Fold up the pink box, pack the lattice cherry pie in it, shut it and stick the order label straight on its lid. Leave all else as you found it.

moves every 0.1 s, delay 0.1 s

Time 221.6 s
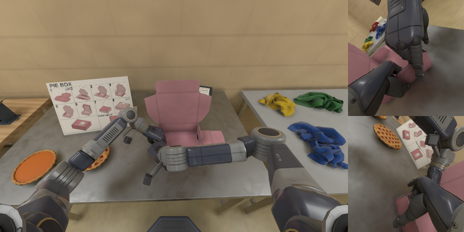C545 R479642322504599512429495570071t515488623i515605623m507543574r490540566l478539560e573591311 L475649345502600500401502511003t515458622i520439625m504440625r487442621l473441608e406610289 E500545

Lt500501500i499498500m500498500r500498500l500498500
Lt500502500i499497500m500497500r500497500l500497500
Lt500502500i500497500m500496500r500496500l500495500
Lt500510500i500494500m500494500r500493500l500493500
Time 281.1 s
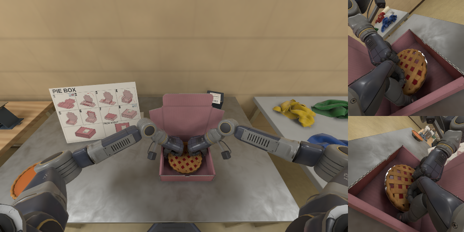C545 R523649330500600500400500499015t513503624i520533577m506534578r491530584l479540596e609582286 L499649329500600500400500499015t516496624i520467576m506466578r491469585l479460595e406602294 E500545

Lt505499500
Lt505496500
Lt505495500
Lt501500500
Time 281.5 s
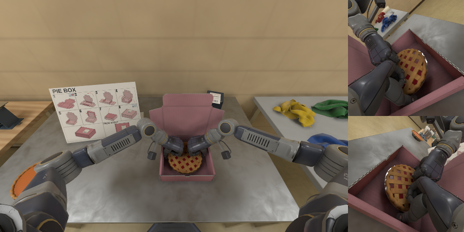C545 R523649330500600500400500499015t513503624i520533577m506534578r491530584l479540596e609582286 L499649329500600500400500499012t520494624i520467576m506466578r491469585l479460595e406602294 E500545

L499499499t497504500
L498500499t496504500
Lt496503500
Lt494504500
Lt497504500
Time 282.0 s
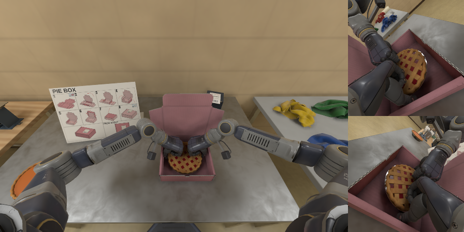C545 R523649330500600500400500499015t513503624i520533577m506534578r491530584l479540596e608582286 L498649329500600500400500499014t518495624i520467576m506466578r491469585l479460595e405602294 E500545

Lt503503500
R498499490 L500499491t505499500
R497498476e507496492 L502498476t505497499
R497496466e510493488 L503496465t505498499
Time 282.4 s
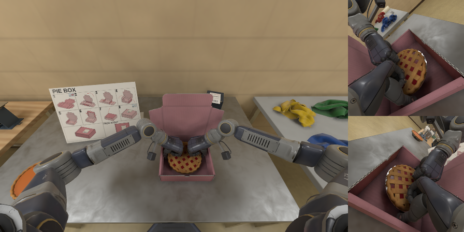C545 R523649328500600500400500499015t513503624i520533577m506534578r491530584l479540596e609582285 L498649328500600500400500499015t518497625i520467576m506466578r491469585l479460595e405603293 E500545

R498495463e511494485 L503495463t499499500
R499488470e510491488 L502488470t495504500
R500477482e508486493 L500476482t494503500
R503468492e507482495 L497468492t496502500
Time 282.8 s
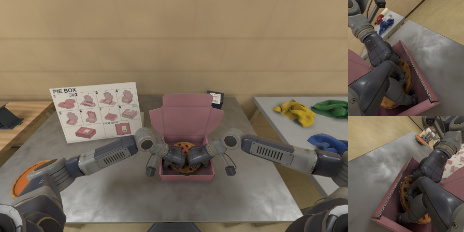C545 R522646314500600500400500499015t513503624i520533577m506534578r491530584l479540596e614579280 L500646314500600500400500499014t519495624i520467576m506466578r491469585l479460595e402604289 E500545

R506466496e507481494 L493466496
R509466497 L490466497
R512466498 L488466497e491482505
R510474498 L490474497
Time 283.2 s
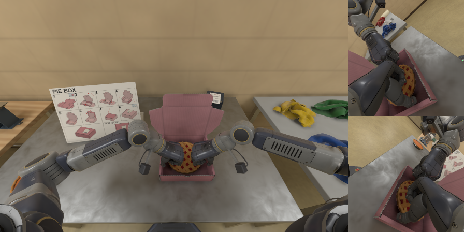C545 R525632312500600500400500500015t513503624i520533577m506534578r491530584l479540596e617571276 L497632311500600500400500499016t516497624i520467576m506466578r491469585l479460595e399599291 E500545

R504488498 L495488499
hold
L500500500
hold
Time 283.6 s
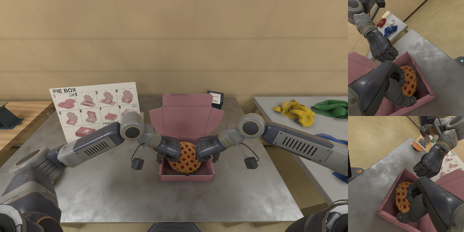C545 R528625311500600500400500499015t513503624i520533577m506534578r491530584l479540596e619568274 L494625311500600500400500499016t515497624i520467576m506466578r491469585l479460595e397595293 E500545

hold
B499499500
B492495500
B480486501
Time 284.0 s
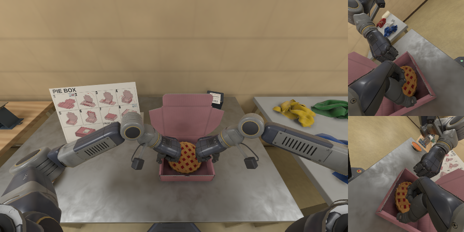C545 R528625311500600500400500499015t513503624i520533577m506534578r491530584l479540596e619568273 L495625311500600500400500499016t515497624i520467576m506466578r491469585l479460595e398595291 E500545

B468478501
B461474501
B462475500
B470480500
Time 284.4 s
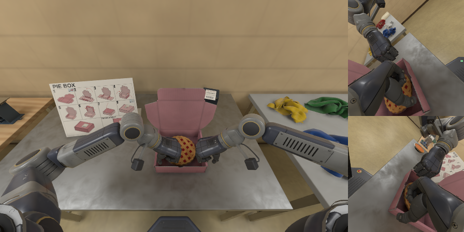C545 R528625310500600500400500499015t513503624i520533577m506534578r491530584l479540596e619568273 L495625310500600500400500499016t515497624i520467576m506466578r491469585l479460595e398595292 E500545

B483489500
hold
hold
R498500502
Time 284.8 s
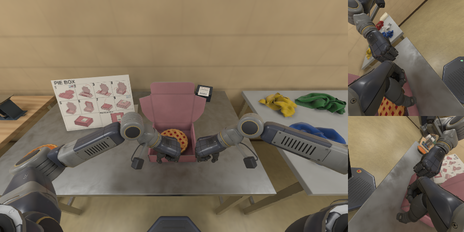C545 R527625312500600500400500499015t513503624i520533577m506534578r491530584l479540596e617568276 L494625312500600500400500499016t515497624i520467576m506466578r491469585l479460595e396595294 E500545

hold
hold
hold
hold
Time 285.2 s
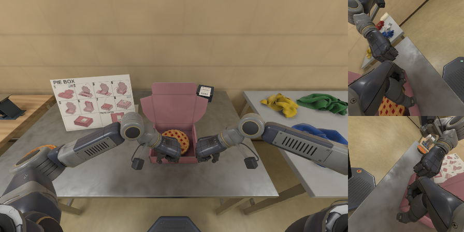C545 R528625311500600500400500499015t513503624i520533577m506534578r491530584l479540596e619568274 L495625311500600500400500499016t515497624i520467576m506466578r491469585l479460595e397595292 E500545

hold
hold
hold
R500497498 L500497498
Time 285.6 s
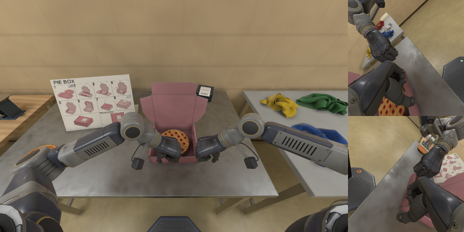C545 R528625311500600500400500499015t513503624i520533577m506534578r491530584l479540596e619568274 L495625311500600500400500499016t515497624i520467576m506466578r491469585l479460595e398595292 E500545

R500492499e500493501 L500492499e500493500
R500485499e500485501 L500485499e500484500
R499478499e500479501 L499479499e500479500
R499474499e500478501 L499474499e501477502
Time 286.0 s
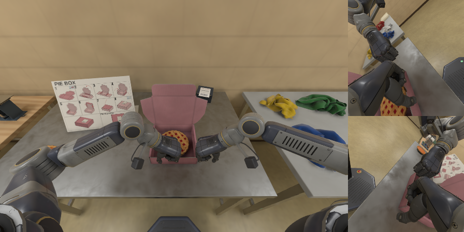C545 R528625311500600500400500499015t513503624i520533577m506534578r491530584l479540596e619568274 L495625311500600500400500499016t515497624i520467576m506466578r491469585l479460595e397595293 E500545

R500475499e500478501 L500474499e501478502
R500479499e500480501 L500479499e501480501
R500481499e500482501 L500482499e500482500
R499481499e499483501 L500482499e500482500
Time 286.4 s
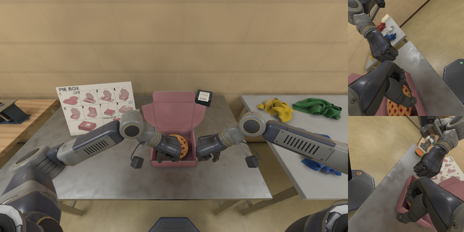C545 R528623311500600500400500499015t513503624i520533577m506534578r491530584l479540596e619566274 L494623311500600500400500499016t515497624i520467576m506466578r491469585l479460595e398593293 E500545

R499481499e499481501 L499481499e500481500
R500481499e500481501 L499481499e500481500
R500484499e500483501 L500484499e500483499
R500491499e499488501 L500490499e500488497
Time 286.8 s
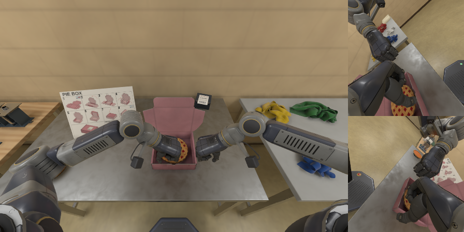C545 R528623311500600500400500499015t513503624i520533577m506534578r491530584l479540596e619567274 L494623311500600500400500499016t515497624i520467576m506466578r491469585l479460595e397594293 E500545

hold
hold
hold
hold
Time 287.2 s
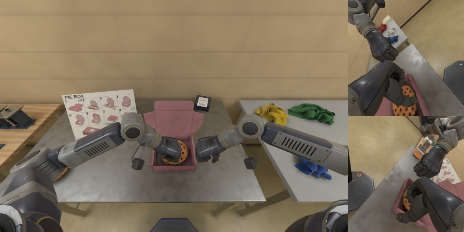C545 R528626311500600500400500499015t513503624i520533577m506534578r491530584l479540596e619568274 L494625311500600500400500499016t515497624i520467576m506466578r491469585l479460595e397595292 E500545

hold
R499499499 Le503506499
Le508516496
Le512523493
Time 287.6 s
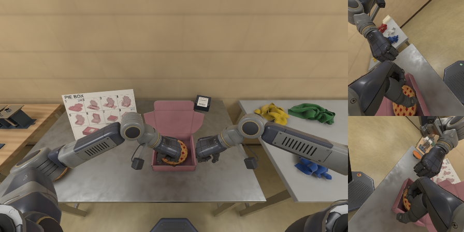C545 R528625311500600500400500499015t513503624i520533577m506534578r491530584l479540596e619568274 L494625311500600500400500499016t515497624i520467576m506466578r491469585l479460595e398596292 E500545

R500499499 Le513524492
Le510516495
hold
hold
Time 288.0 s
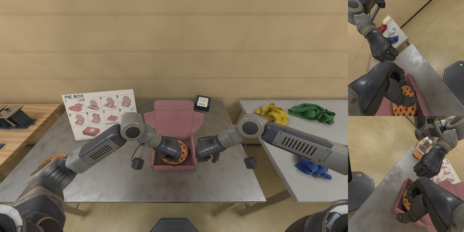C545 R528625311500600500400500499015t513503624i520533577m506534578r491530584l479540596e619568274 L494625311500600500400500499016t515497624i520467576m506466578r491469585l479460595e403605289 E500545

hold
Re499517498
Re496535496
Re494540495
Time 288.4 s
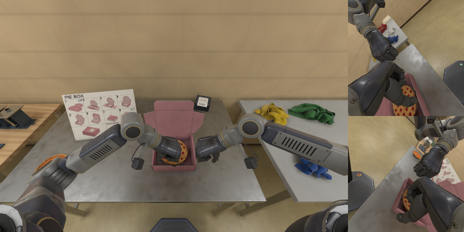C545 R528625311500600500400500499015t513503624i520533577m506534578r491530584l479540596e619571273 L494625311500600500400500499016t515497624i520467576m506466578r491469585l479460595e403605289 E500545

Re491539496
Re488539496
Re485539496
Re482538497
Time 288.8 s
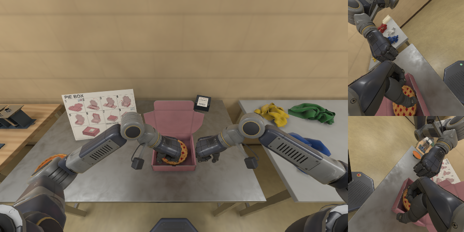C545 R528625311500600500400500499015t512503624i520533577m506534578r491530584l479540596e615589271 L494625311500600500400500499016t515497624i520467576m506466578r491469585l479460595e403605289 E500545

Re480536498
Re477534498
Re475532498
Re474530499
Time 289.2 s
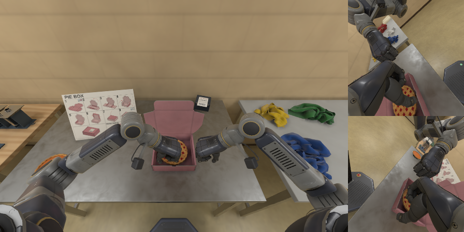C545 R528625311500600500400500499015t513503624i520533577m506534578r491530584l479540596e603609268 L494625311500600500400500499016t515497624i520467576m506466578r491469585l479460595e403605289 E500545

Re479522500
hold
hold
R500499501501499500500t502500501i500500503m500501505r500502504l500503503 L497500501501501500500i500500503m500499504r500499504l500496503
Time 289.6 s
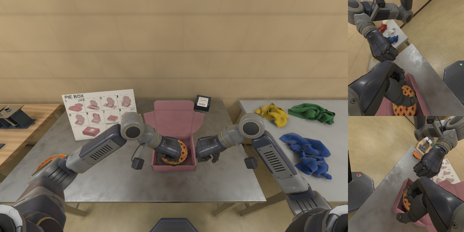C545 R528625311500600500400500499015t513503624i520533577m506534578r491530584l479540596e598614268 L495625311500600500400500499016t515497624i520467576m506466578r491469585l479460595e403605289 E500545

R502497513505495501500t502508501i501515535m499531543r497538535l494539514 L485498512505505499500t500492500i501485535m499469542r497462535l494461514
R504495527509490502500t502510500i501543548m498542546r497546536 L471495525509510498500t500490500i501457549m498458546r497454536
R505494533511488502500t501507499 L464494532510512498500
R505493533512488502500t501504499 L463494532510512498500t500495500
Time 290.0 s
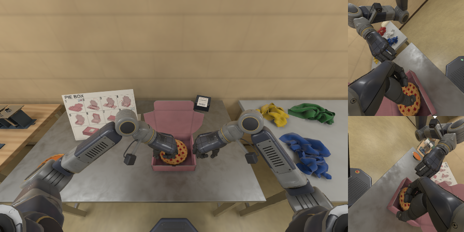C545 R528624318498600507400499491028t514509625i521547612m505557617r488560617l473570610e598612272 L488624318502600507400501507029t515491624i521452612m505443617r488440617l473430609e399605287 E500545

R505493532512488502500t500504500 L464494532511512498500t500496500
R506494532512488502500t500498500i501500500m500500501 L465494531511512499500t500502500i500501500m501500500
R506494532512489502500t501514498i500491498m500495499 L466494531511512499500t501487498i500509498m500504499
R506493532511488503500t500506500i500498500m500499500 L467494532511513498500t500497500i500499500m500499500e493490502
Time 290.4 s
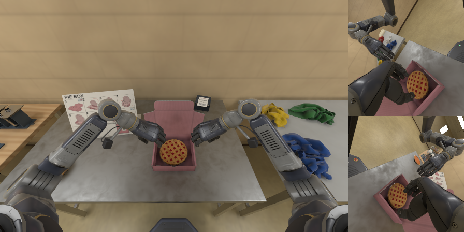C545 R531621336491596525404499470047t515513624i521575625m504575625r488577621l473579610e598607280 L470621334508597524404501528046t515486624i521426625m504425625r488423622l473422609e394602282 E500545

R506493529508486503500t500502500i500503500m500502500 L475493529509514497500m500498500e497488508
R506493525506485503500i500506501 L484492526507515497500e503488514
R506493523505485504500 L491493525506515497500e507488519
R507492522505485504500 L493493524505515496500e508486521
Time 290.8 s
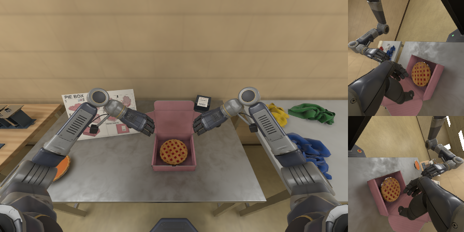C545 R533618347482593533412499453042t515518624i521575625m504576625r488577621l473579610e597602286 L462618346518593532411501546043t515482624i521424626m504424625r488423622l473422609e394598285 E500545

R507491522505485504500 L494492524505516496500
R506492523505485504500 L494491524506516496500
R506492524505485504500 L494492524506516496500
R506492523506485504500 L494492524505516497500
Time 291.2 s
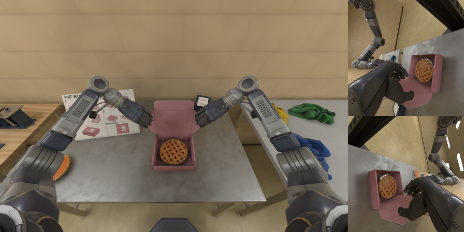C545 R535615358468589533425498434043t515517624i521576625m504576625r488577621l473579610e594595295 L459615358532589533425502566044t515483624i521424626m504423625r488423622l473422609e398592294 E500545

R505494522506485503500 L495493522505516497500
R503498520505485503500 L498497521505514497500
R496511517503490502500e480483519 L504511519504510498500
R491523515502495501500e480492513 L509524515502505499500
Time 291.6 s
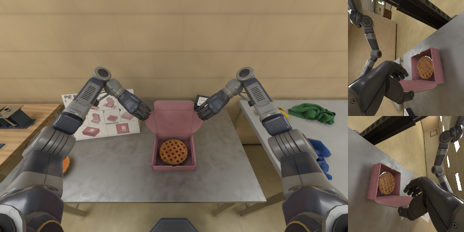C545 R537612368455584531443499418043t515517624i521576625m504576625r488577621l473579610e587586305 L457612368545584530443501582044t515483624i521424626m504423625r488423622l473422609e406583305 E500545

R493521508e486499508 L507521508501502500500
R496512501 L504512501
R498507498 L503507498
R498506497 L502506497
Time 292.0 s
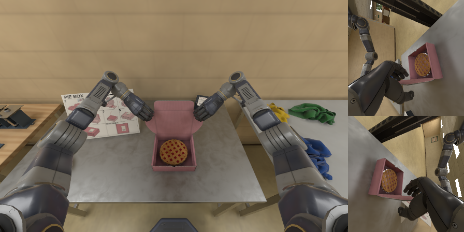C545 R534621373453583530447500415043t515517624i521576625m504576625r488577621l473579610e581585308 L461621373547583529448500585044t515483624i521424626m504423625r488423622l473422609e413583308 E500545

L501504498
hold
hold
hold
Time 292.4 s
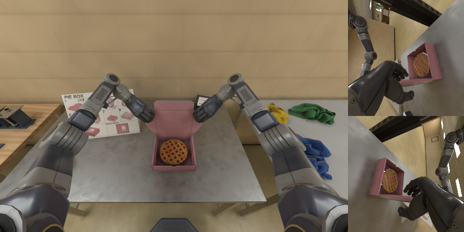C545 R534622373453583530447500415043t515517624i521576625m504576625r488577621l473579610e581586308 L461623373547583530447500585044t515483624i521424626m504423625r488423622l473422609e413584308 E500545

hold
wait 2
R500499498 L500498498
hold
L500499498
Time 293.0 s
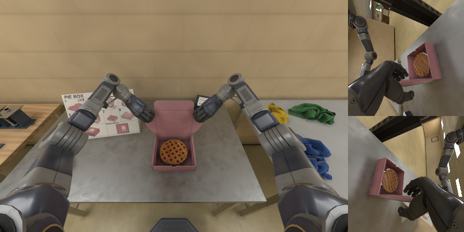C545 R534622373453583530447500415043t515517624i521576625m504576625r488577621l473579610e581586308 L461622373547583530447500585044t515483624i521424626m504423625r488423622l473422609e413584308 E500545

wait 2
R500499496t500505500i500496500m500495500r500495500l500497500 L501499496t500495500i500506500m500504500r500505500l500505500
R500499494 L501499494
R500499494i500495500m500495500r500495500l500497500 L500499493t500495500i500506500m500504500r500505500l500505500
R500499494t500504500i500496500m500495500r500495500l500497500 L500500493t500496500i500506500m500504500r500506500l500505500
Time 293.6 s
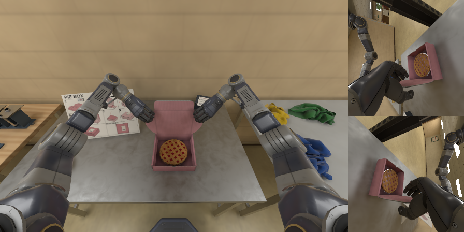C545 R534622371453583530447500415037t515521624i521573625m504572625r488573621l473576610e582587307 L461622372547583530447500585037t515479624i521428626m504426625r488427622l473425609e412585307 E500545

R500500494i500496500m500495500r500496500l500497500 L500500494t500496500i500506500m500504500r500506500l500505500
R500500494t500503500i500496500m500495500r500496500l500496500 L500499494t500496500i500506500m500504500r500506500l500505500
R500499494t500503500i500496500m500495500r500496500l500496500 L500499494t500495500i500506500m500504500r500506500l500505500
R500499494t500503500i500496500m500495500r500496500l500496500 L501499494t500495500i500506500m500504501r500506500l500505500e497499498
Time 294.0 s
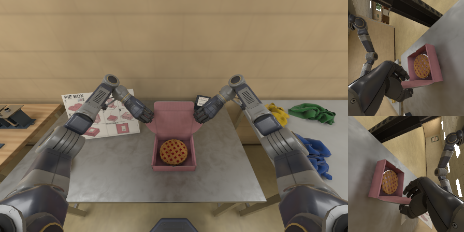C545 R534622370453583530447500415028t515524624i521568625m504567625r488568621l473573610e584588305 L461622370547583530447500585027t515475625i521435626m504431625r488434622l473431609e410586306 E500545

R500499494t500503500i500496500m500495500r500496500l500495500 L500499494t499500500i500506500m500504501r500506500l500505500
R500499493500501500500t500504500i500496500m500495500r500496500l500495500 L500499494500499500500i500506500m500505500r500506500l500505500
R498500492500507500500t500499500i500495500m500495500r500496500l500494500 L503500493500492500500i500506500m500506500r500506500l500505500
R496500492500514500500i500495500m500495500r500495500l500494500 L504500492500485500500i500507500m500506500r500506499l501500500
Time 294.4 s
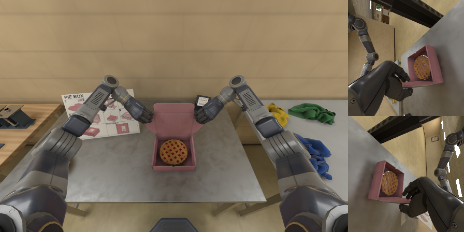C545 R534622367453583530446500416019t515527624i521563625m504560625r488563621l472567610e585590304 L461622368547583530447500585020t515474625i521443626m504436626r488441622l472437609e408587304 E500545

R495499491500518500500i500495500m500495500r500496500l500494500 L505499491500482499500m500506500r500500499l500499500
R494499491500518500500i500495500m500495500r500495500l500494500e512517480 L506499491500482499500m500506499
R493499492500518501500i500495500m500495500r500495500l500499499e510515482 L507499492500482500500m500506499
R493499493500518501500i500495500r500495500 L508499493500482500500m500505500
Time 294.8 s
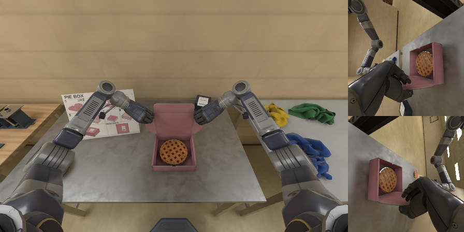C545 R532622365462583541427501431018t515522625i521557625m504554625r488557621l473560610e591598295 L463622365538583541427500569016t514478625i521449626m504444626r488443622l473438609e402595296 E500545

R492499494500518500500t500506500i500498500m500499500r500499500l499498500 L509499493500482500500t502483497i500507498m500501499l500501500e492511484
R491499494500518500500t501517497i500496498m500498499r500498499l499500500 L509499493500482500500t502472493i499512495m500502498r500502499e493509485
R491499494500518500500t502527493i499491495m501496497r500497499l500499500 L510499494500482500500t503466488i498515493m500504496r500503499l500502500e496509487
R491499495500518500500t503532489i499488494m501494496r500496498l500498499 L510499495501482500500i499510495m500504498
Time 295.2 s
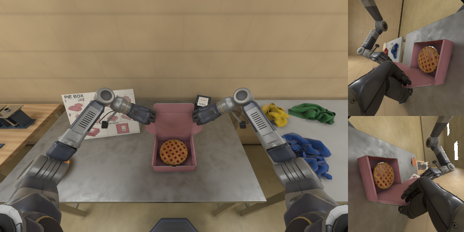C545 R529622363475583550411500454013t515523625i521552625m504551625r488555622l473559609e593605288 L465622363525583550411500546003t515470624i520456623m504448624r488443621l473438609e398601288 E500545

R490499496500518500500t502526490i500492496l500499500 L510499495501483500500t503474490i498511495m500505498
R490499496501518500500t501522492i500493497m500491496r501495498 L510499496500483499500i498512494l500502500
R490499497501518500500i499491497r501496499 L511500497500482499500t502476491i498513493
R489499498500518500500t501522492i498490496m501490496r501498499l500499500 L512500497500482500500i498512494
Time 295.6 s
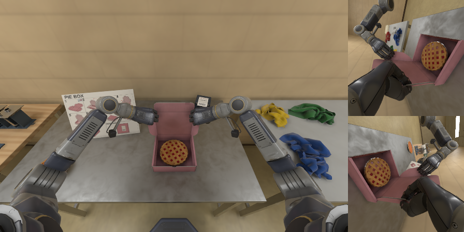C545 R526622362490583555402500481000t517534623i521546622m504549624r488552621l473558609e593609283 L469622362511583555402500520000t515467624i521456623m504450623r488445621l473440609e398605283 E500545

R488499499500518500500t501524491i499489496m502490496 L513500498500482501500
R487500500501518500500t501524491i501489495 L514500499500482501500t503475490r500501500l500501500e505501506
R487500501500518500500 L515500501500483500500e508501508
R488500502500517500500 L514500502501484500500e511502509
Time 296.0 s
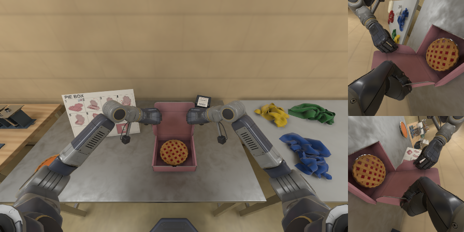C545 R522622362505583556400500509000t517533623i520546623m505546625r489550620l473557609e590612282 L473622362495583555400500491000t516467624i521456623m504451623r488446620l473442609e399606284 E500545

R491500501500510500500 L509500501501490500500t502475490i498513493m500501500r500501500l500501500
hold
Rt500525490i499488494m499494497r499501501l497502501
Li498515492r500501500l499501500
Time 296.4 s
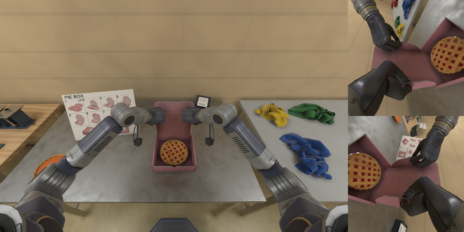C545 R519622363513583554403500525000t517533624i520546623m505546624r488550620l475555608e587613284 L476622363487583555403501476000t516467623i520455624m504452623r488447620l474443609e402608285 E500545

hold
Rt500519493i498491495m502496497r500499500l498501501 Lt501482493i499512494
Rt500507498i499497498m501499499l499500500 Lt500494498i499504498l500499500
Rt500499500i500501500m500501500r500501500l500501500 Lt500501500i499499500m500499500r500499500
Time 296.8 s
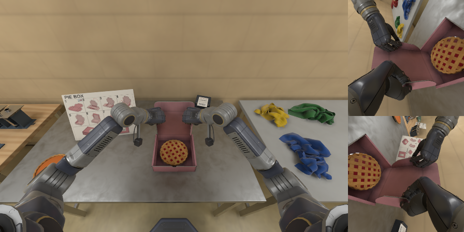C545 R519622363513583554403499525000t516533624i520546623m504546625r488551621l474555609e587613284 L476622363487583555403501476000t516467624i521454624m504452623r488448620l474444609e402608285 E500545

Rt500498500i502502500m499502500r500503500l500503500 Lt500502500i500498500m500497500r500497500l500497500
Rt501498499i501504500m500504500r500505500l500504500 Lt500502499i500496500m500496500r500495500l500496500
Rt501498499i501505500m500505500r500505500l500505500 Lt500502499i500495500m500495500r500495500l500495500
Rt500492500i500517502m500520502r500513501l500508500 L501500499t500509500i500483501m500485502r500487501l500491500
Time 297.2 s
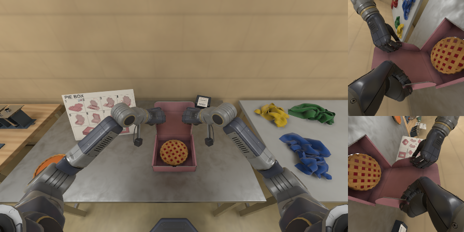C545 R519622363513583554403500524005t515527624i521548623m503548624r488553620l474558609e587613284 L476622363487583555403500476006t515472624i520453624m504449623r488445620l474441609e402607286 E500545

R500500499t500483500i500524502m500523501r500516501l499515501 L501500499t500509500i500481501m500484502l499492500
Rt500474499i500530502m500529500r500526501l498529500 Lt501507500i501485501r500491501l499492500
Rt501476498i500521500m501519499l498524500 Ll499493500
Rt501483498m501512500l499519497 Li500497501m500498501l499496500
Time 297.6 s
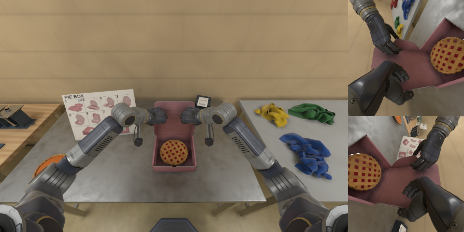C545 R519622363513583554403500524049t515509624i522573626m503573626r488572622l474575610e587613284 L476622363487583555403500476035t514483624i521434625m504433625r488432621l473432609e402607286 E500545

Rt502492498i499504500r500504500l499513496 Lt502498500l499499500
Rt500512502i499494500m500496500r500495500l499495500 Lt502496500m500499500
Rt500528502i499487499m500492499r500492500l499485502 Lt502495501
Rt500538500i500483498m500490498 Lt502495501
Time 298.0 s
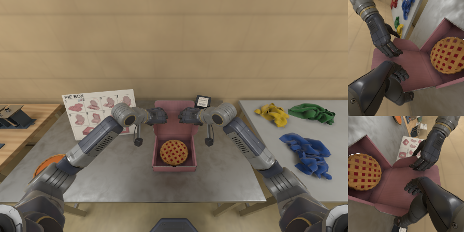C545 R519622363513583554403500524074t516493622i521583625m504583625r488583622l473594607e587613284 L476622363487583555403500477038t514484624i521431626m504431626r488431622l472428609e402607286 E500545

Rt501530498 Lt502494500
Rt499494500i500513501m500508501r500508500l500505500
Rt498483500 Lt501495499
Rt498480500i500514501l500504500 Lt501495500
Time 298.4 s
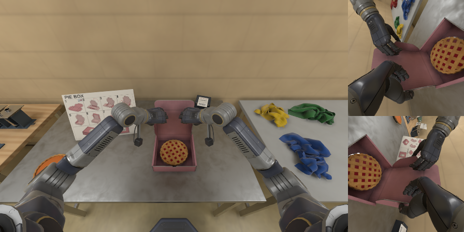C545 R519622363514583554403500524045t516518625i521576625m504579625r488581622l473583610e587613284 L476622363487583555403500476035t515481625i521431626m504431625r488431622l472428609e402607286 E500545

Rt499489499l500503500
R501499498501499500500 L500499498500501500500
R505497495500494500500t501499500 L496497495500506500500
R509493489499489501500t501502500e513494495 L491492490499510499500
